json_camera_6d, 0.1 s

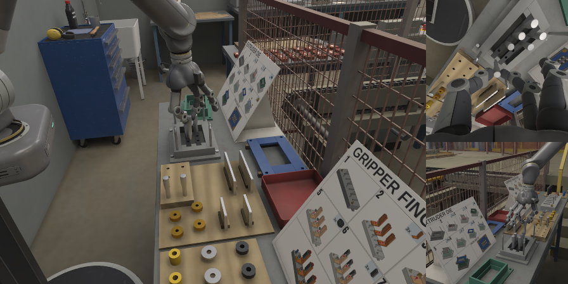R -77 -85 931, 7 83 56, 64 -46 61, 10, tips 0 -18 175, 30 95 176, 0 16 178, -30 94 176. Base. Camera 1427, -4 -85 -53
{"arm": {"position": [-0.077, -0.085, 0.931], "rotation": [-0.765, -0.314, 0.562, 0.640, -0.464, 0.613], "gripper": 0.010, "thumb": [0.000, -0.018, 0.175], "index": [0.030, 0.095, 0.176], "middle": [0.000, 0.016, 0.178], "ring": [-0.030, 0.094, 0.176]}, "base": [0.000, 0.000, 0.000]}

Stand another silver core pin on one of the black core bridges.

{"arm": {"position": [-0.065, -0.106, 0.969], "rotation": [-0.795, -0.290, 0.533, 0.602, -0.486, 0.634], "gripper": 0.000, "thumb": [0.000, -0.007, 0.171], "index": [0.030, 0.096, 0.176], "middle": [0.000, -0.003, 0.170], "ring": [-0.030, 0.095, 0.176]}, "base": [0.000, 0.000, 0.000]}
